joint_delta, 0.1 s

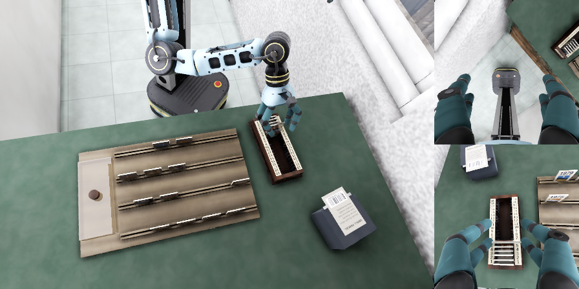R joints 31 37 -18 103 19 -96 150, 579 -363 134, 49 -30 -82, -65 -75 -12, 45, tips 19 -31 131, 19 31 131, -19 32 131, -19 -32 131. L joints 120 6 -99 64 -61 98 -32, 494 -4 335, 0 0 -100, 0 -100 0, 112, tips 19 66 131, 19 -66 131, -19 -66 131, -19 66 131. Torso joints 678. Base. Camera 556 -771 759, -14 38 -92, 84 54 10

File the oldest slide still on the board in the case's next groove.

R508485491477491525498501t500500500i500500500m500497500r500502500 B500500500
